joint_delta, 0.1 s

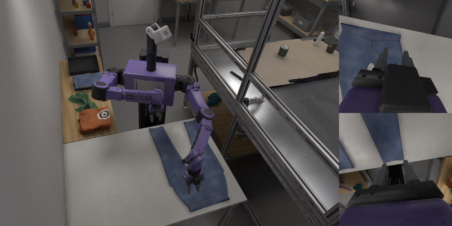R joints 110 6 83 123 78 90 64, 238 61 149, 0 0 -100, 39 -92 0, 43. L joints 83 29 108 46 -84 -101 70, 719 318 144, 26 11 -96, 39 -92 0, 42. Torso joints 704. Base. Camera 1365 154 1329, -71 0 -70, -8 99 7

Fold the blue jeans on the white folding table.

R499499498501498498502500 L498500500501499502500500 T478 B500500500
